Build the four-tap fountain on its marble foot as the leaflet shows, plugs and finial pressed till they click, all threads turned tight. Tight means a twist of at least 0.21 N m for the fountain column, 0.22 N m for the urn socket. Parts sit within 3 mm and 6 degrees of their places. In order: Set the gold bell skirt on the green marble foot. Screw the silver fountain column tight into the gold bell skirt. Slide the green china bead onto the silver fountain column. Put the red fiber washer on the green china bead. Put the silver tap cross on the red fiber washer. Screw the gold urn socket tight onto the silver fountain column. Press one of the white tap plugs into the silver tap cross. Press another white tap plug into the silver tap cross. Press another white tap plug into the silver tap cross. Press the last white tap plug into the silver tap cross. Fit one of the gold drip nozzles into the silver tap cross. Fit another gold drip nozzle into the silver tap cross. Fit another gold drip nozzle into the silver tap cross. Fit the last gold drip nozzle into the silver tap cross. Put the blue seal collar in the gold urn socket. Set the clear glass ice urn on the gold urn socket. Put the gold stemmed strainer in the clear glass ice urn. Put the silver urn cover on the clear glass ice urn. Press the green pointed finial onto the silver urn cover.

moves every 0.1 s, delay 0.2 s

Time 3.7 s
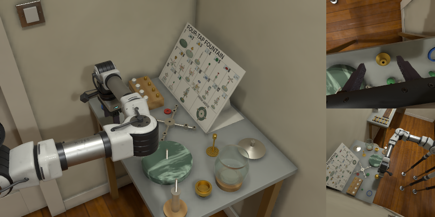C542 R451741494499600500448500586073e483669410

R509518505
hold
hold
R499499500
hold
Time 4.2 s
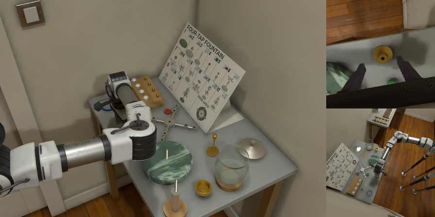C542 R459753497500600500448500585073e482675412

hold
R499508502
R499518504
R499525503501500500500
R499526502
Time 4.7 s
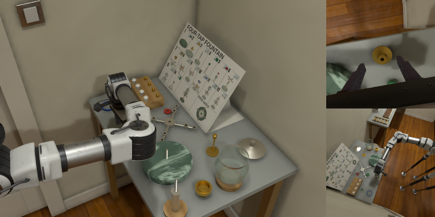C542 R458755497500600500448500586073e482676412

R500522500
R500516500
R500509500
hold
hold
